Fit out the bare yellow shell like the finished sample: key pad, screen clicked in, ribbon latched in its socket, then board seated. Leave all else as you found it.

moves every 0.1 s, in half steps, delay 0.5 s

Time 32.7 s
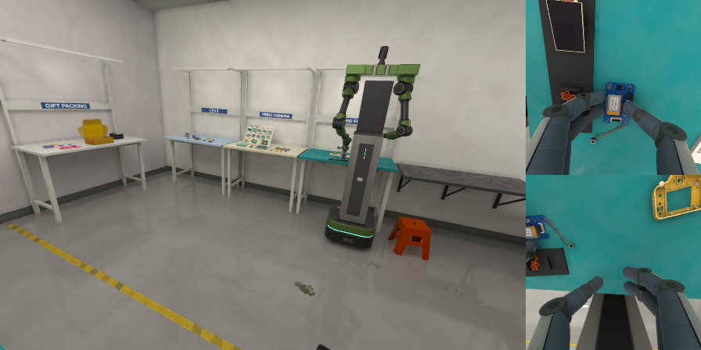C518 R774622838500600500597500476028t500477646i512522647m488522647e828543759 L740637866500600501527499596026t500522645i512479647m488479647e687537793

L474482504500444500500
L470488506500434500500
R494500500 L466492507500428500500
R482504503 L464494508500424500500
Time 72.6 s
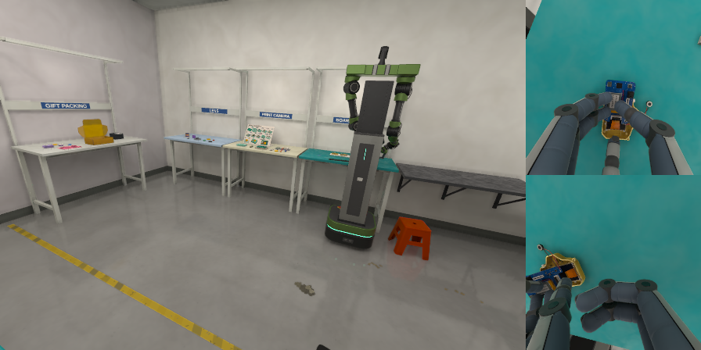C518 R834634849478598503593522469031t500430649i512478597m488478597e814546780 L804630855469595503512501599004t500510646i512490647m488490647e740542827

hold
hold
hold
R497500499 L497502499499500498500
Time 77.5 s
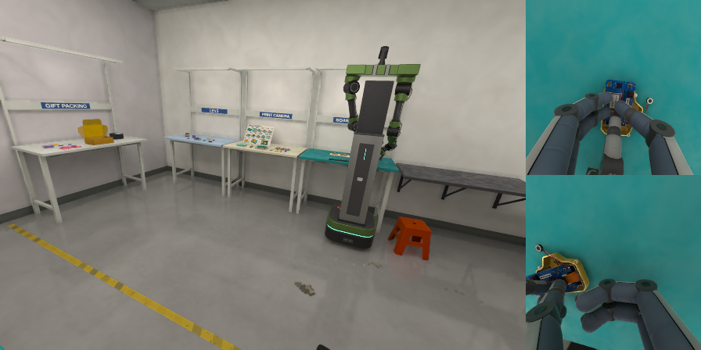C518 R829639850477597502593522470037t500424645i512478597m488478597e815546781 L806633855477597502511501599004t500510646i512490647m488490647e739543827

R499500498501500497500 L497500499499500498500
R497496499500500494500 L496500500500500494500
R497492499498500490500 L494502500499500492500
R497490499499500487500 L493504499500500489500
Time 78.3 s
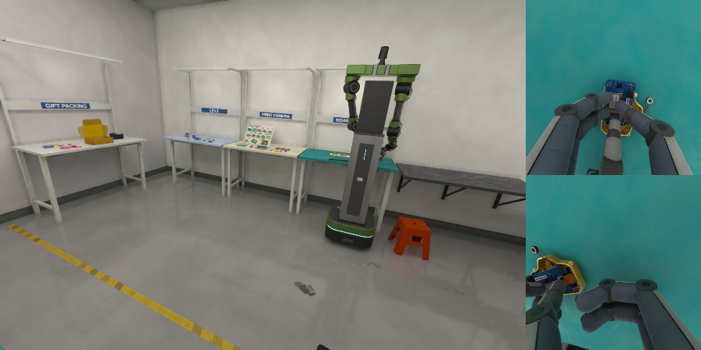C518 R830640850480598502593520470038t500424645i512478597m488478597e815546781 L806634855479598501511501599004t500510646i512490647m488490647e737543827

L497500499499500498500
hold
hold
R497498499
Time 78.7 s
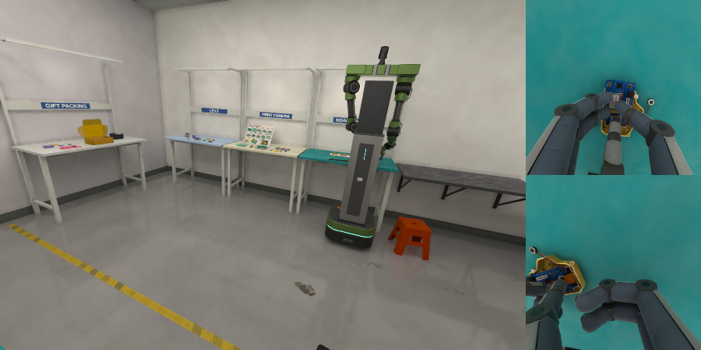C518 R830638850487599501594513470037t500425645i512478597m488478597e813546778 L805634855486599501511501599004t500510646i512490647m488490647e733544826

hold
hold
hold
R497502499
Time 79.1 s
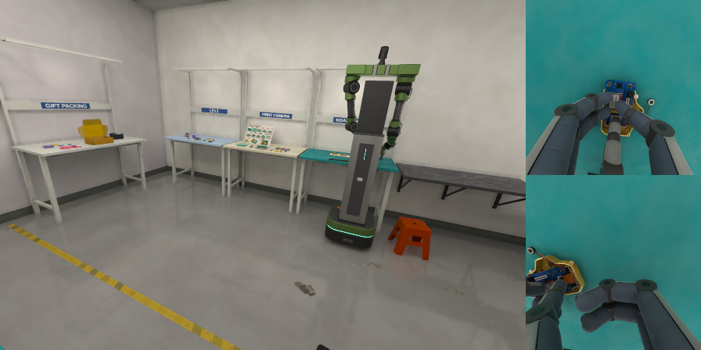C518 R830638850488599501595512470037t500425645i512478597m488478597e813546777 L805634855486599501511501599004t500510646i512490647m488490647e732545826

R497504499
R497508499499500498500
R497510499498500496500
hold
R497506497498500496500
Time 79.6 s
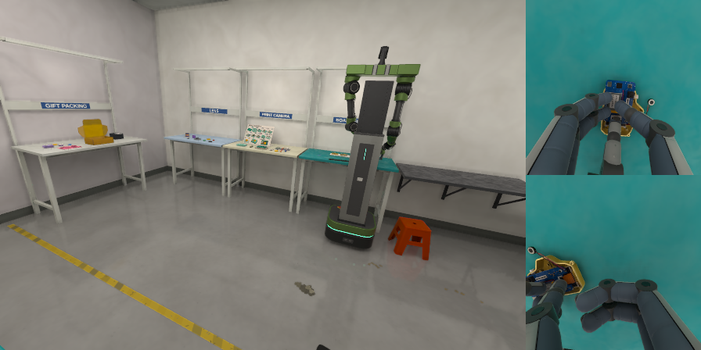C518 R830638850488599501595512470037t500425645i512478597m488478597e813546777 L805634855487599501511501599004t500510646i512490647m488490647e732545826

R497504497
R497500497499502498500
R497498497500502500500
R499496498
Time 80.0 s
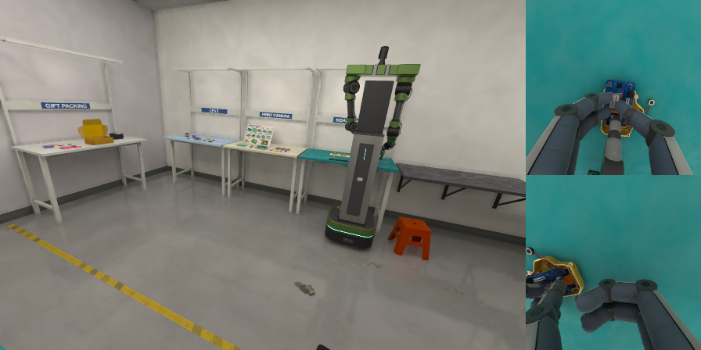C518 R830639850489599501595511470038t500423644i512478597m488478597e813546778 L805634855487599500511501599004t500510646i512490647m488490647e732545826

R501492497500500500500
R506488498
R517486495
R527486493499500498500
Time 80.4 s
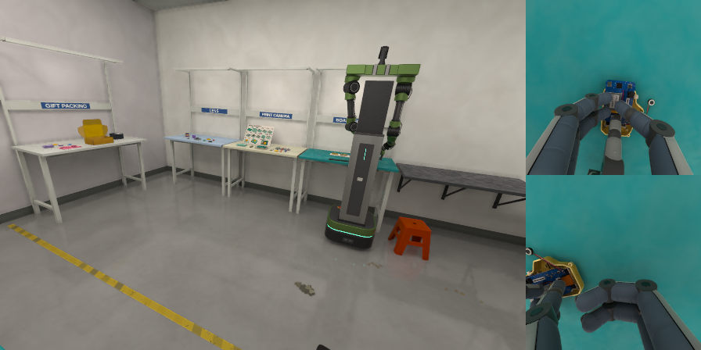C518 R830639850489599501595511469038t500423644i512478597m488478597e813546778 L805634855487599500511501599004t500510646i512490647m488490647e732545826

R532490494
R526494494
R516496496499500498500
hold
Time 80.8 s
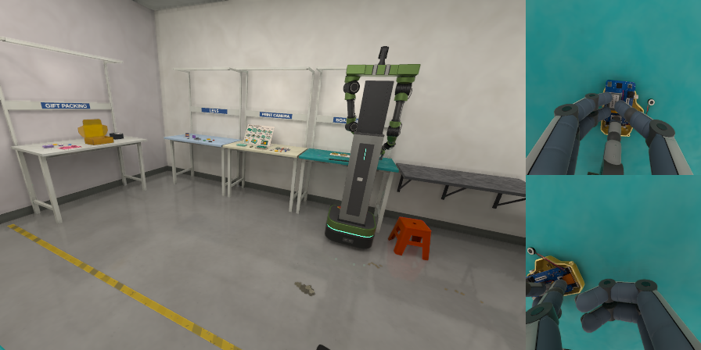C518 R831638849488599501594512469037t500425645i512478597m488478597e813546777 L805634855487599500511501599004t500510646i512490647m488490647e732545826

hold
hold
hold
hold
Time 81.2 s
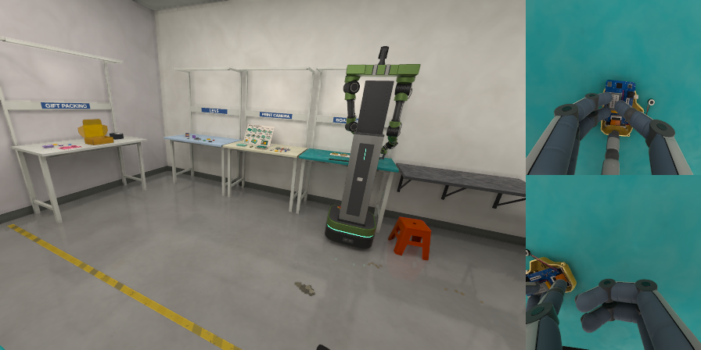C518 R836636849488599501594511469037t500425645i512478597m488478597e813546779 L805634855487599500511501599004t500510646i512490647m488490647e732545826

R499504498
R499508498
R497510499 L500498500
R498510501
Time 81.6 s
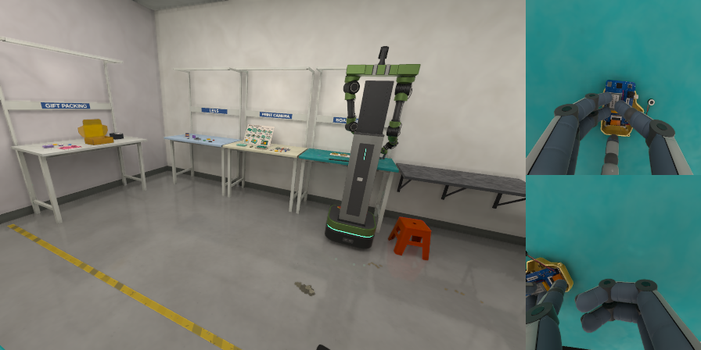C518 R837636848489599501594511469037t500425645i512478597m488478597e813546779 L805634855487599501511501599004t500510646i512490647m488490647e732545826

L501496497
L501494497
L503496497499500498500
L506498498498500496500
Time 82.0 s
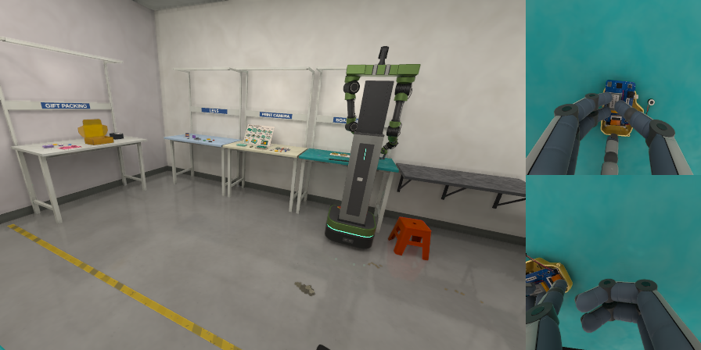C518 R837637848489599501594511469037t500425645i512478597m488478597e814546779 L805634855487599501511501599004t500510646i512490647m488490647e732545826

L506500498500500494500
L507500497500500494500
L506500498
L506500498498500496500
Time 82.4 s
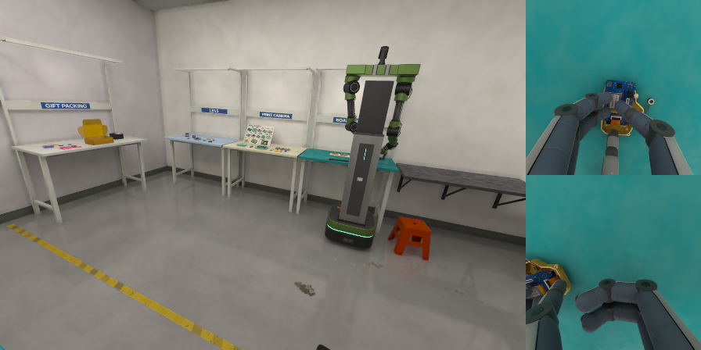C518 R837638849489599501594511469037t500424645i512478597m488478597e814546779 L805634855486599501511501599004t500510646i512490647m488490647e732545826

L506500498
L504500498
hold
hold
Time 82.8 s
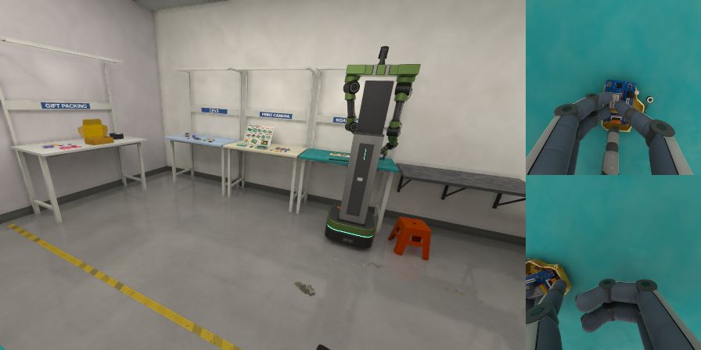C518 R837638849489599501594511469037t500424645i512478597m488478597e814546780 L807634854490599500511501599004t500510646i512490647m488490647e732545826

hold
hold
hold
hold
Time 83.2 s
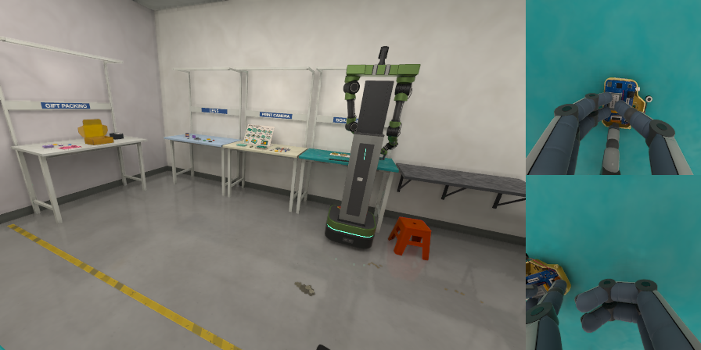C518 R837638849489599501594511469037t500424645i512478597m488478597e814546780 L808634854491600499511502599004t500510646i512490647m488490647e733544826

hold
hold
hold
L499500498501500497500
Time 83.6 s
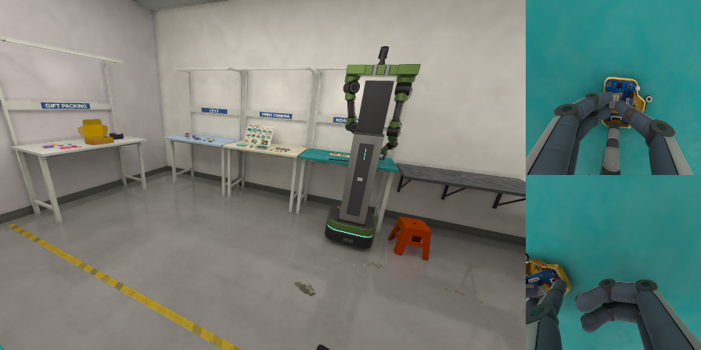C518 R837638849489599501594511469037t500424645i512478597m488478597e814546780 L808634854491600499511502599004t500510646i512490647m488490647e733544826

L499502498
hold
L499502498501500497500
R499496498
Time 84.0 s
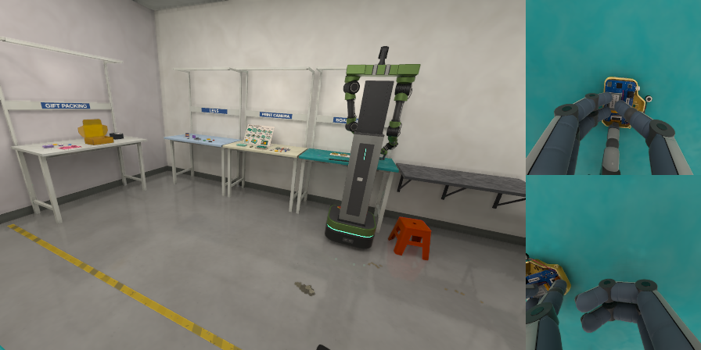C518 R837638849489599501594511469037t500424645i512478597m488478597e814546780 L808634854491600499511502599004t500510646i512490647m488490647e733544826

R499492498
R499488498 L498500501
R497488499
hold
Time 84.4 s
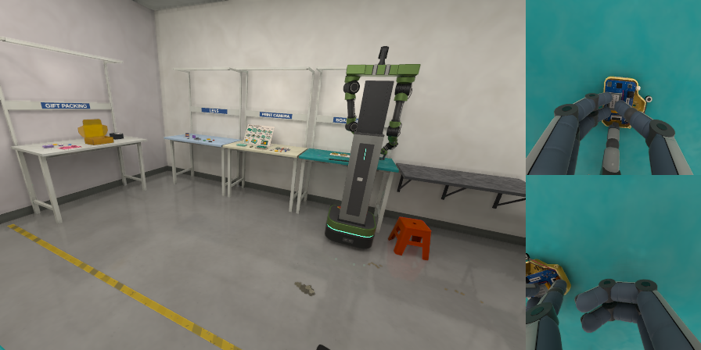C518 R837638849489599501594511469037t500424645i512478597m488478597e814546780 L808635854492600500511501599004t500510646i512490647m488490647e732545826

L497500499
hold
hold
hold
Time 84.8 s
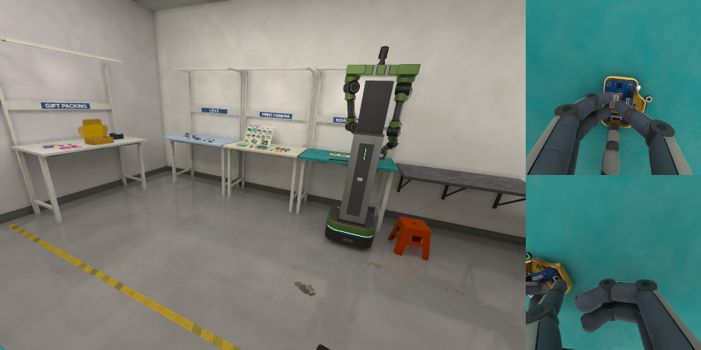C518 R837637848489599501594511469037t500425645i512478597m488478597e814546779 L808635854493600500511501599004t500510646i512490647m488490647e732545826

R494500500
R489500500
R484504502501500502500
R483506500
R486510502
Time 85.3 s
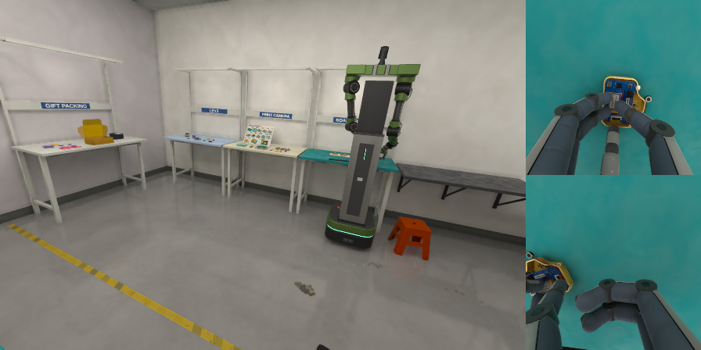C518 R837636848489599501594511469037t500425645i512478597m488478597e814546779 L808635854493600500511501599004t500510646i512490647m488490647e732545826

R491512499499500498500
R496512500498500496500
R497512499498500494500
R499510498
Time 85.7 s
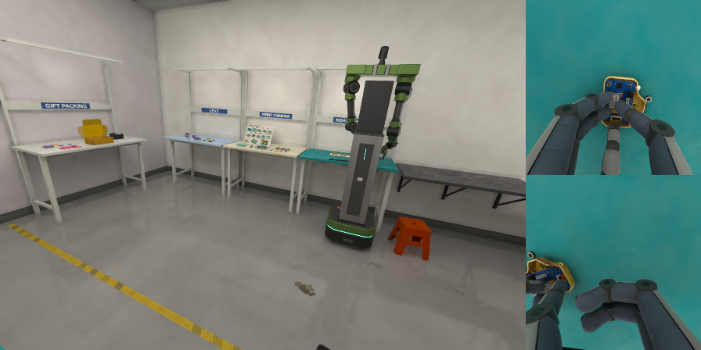C518 R835637849489599501594511469037t500425645i512478597m488478597e814546778 L808635854493600500511501599004t500510646i512490647m488490647e732545826

R499510498498500494500
hold
R497510499
hold
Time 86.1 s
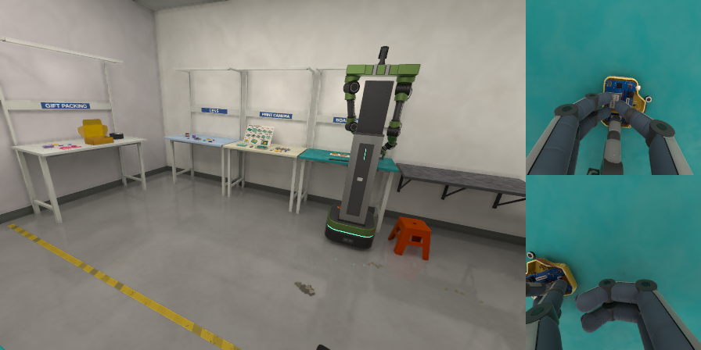C518 R834638849489599501594511469038t500424645i512478597m488478597e814546779 L808635854493600500511501599004t500510646i512490647m488490647e732545826

R497508497
hold
hold
hold
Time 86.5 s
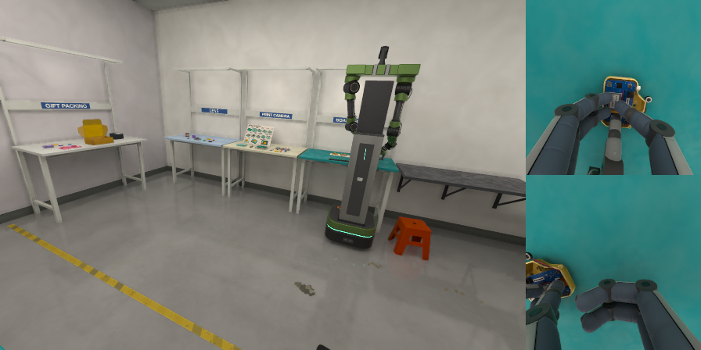C518 R834639849489599501595510469040t500422644i512478597m488478597e814546779 L808635854493600500511501599004t500510646i512490647m488490647e732545826

L497500499499500498500
L497500499498500496500
L497502499498500494500
L497502499500500494500
L496502500500500494500
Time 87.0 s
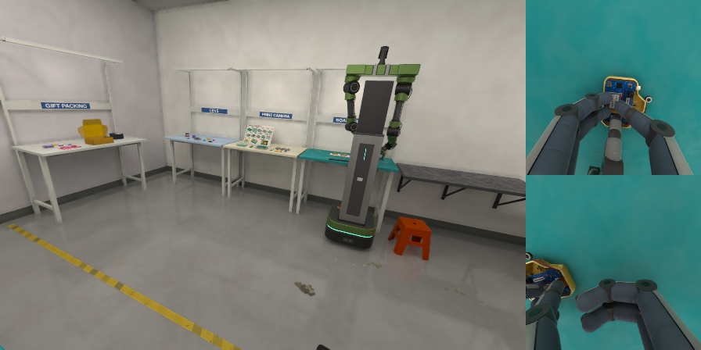C518 R834639849489599501595511469040t500422644i512478597m488478597e814546779 L808635854493600500511501599004t500510646i512490647m488490647e732545826

hold
L497500499498500496500
hold
hold
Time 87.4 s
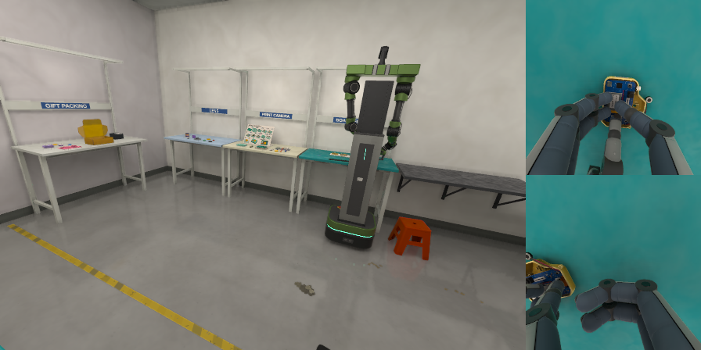C518 R834639849489599501595511469040t500421643i512478597m488478597e814546779 L808635854495600499511501599002t500510646i512492646m488490647e731545826

hold
L497500499502500499500t500482490i500502499m500517492
Lt500491495i500495502m500509496
Lt500502499i500487504m500500498
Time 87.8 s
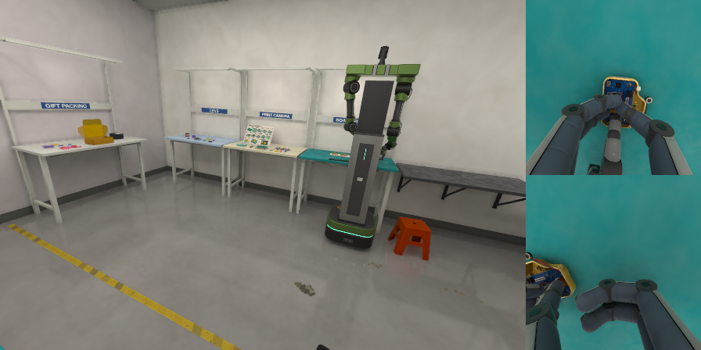C518 R834639849489599501595511469040t500421643i512478597m488478597e814546779 L808635854498600499511502599000t500509645i512502642m488489647e729545826

Lt500506500i500485504m500497499
L499500498t500506501
hold
Li500496501
hold
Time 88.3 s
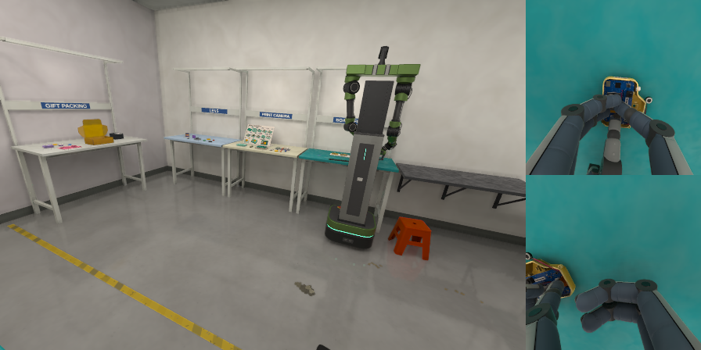C518 R834639849489599501595511469040t500421643i512478597m488478597e814546779 L808635854499600499511501599000t500509645i512501642m488489647e728545826

hold
L498498501
L498494501m500499501
R497504499498502496500 L497488499
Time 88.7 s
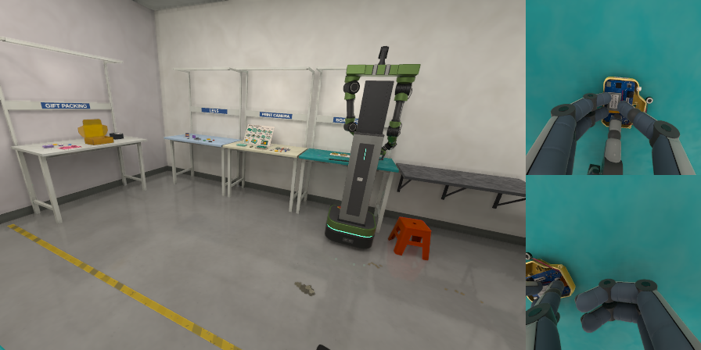C518 R834639849489599501595510469041t500421643i512478597m488478597e814546779 L808635854498600499511501599011t500515645i512488646m488487646e728545826

R497500499499502498500 L497484499
R499498498 L499484498
R499496498499500498500 L497488499
R499492498500500500500
R502490499
